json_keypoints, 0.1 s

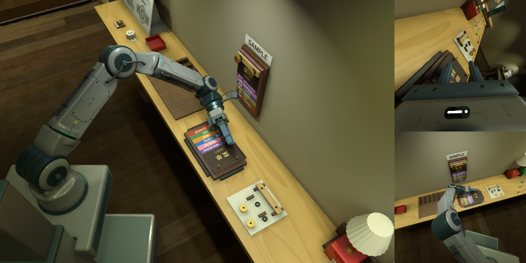R 257 -566 73, -81 -40 -42, -53 21 82, 40. Base. Camera -407 -466 984, 61 2 -79, 1 -100 -1
{"arm": {"points": [354.8, -518.4, 124.2, 273.1, -572.5, 48.7, 241.1, -559.6, 98.2]}, "base": [0.0, 0.0, 0.000]}

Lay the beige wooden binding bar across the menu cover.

{"arm": {"points": [336.6, -534.8, 134.0, 258.1, -588.4, 54.8, 222.6, -567.9, 99.1]}}
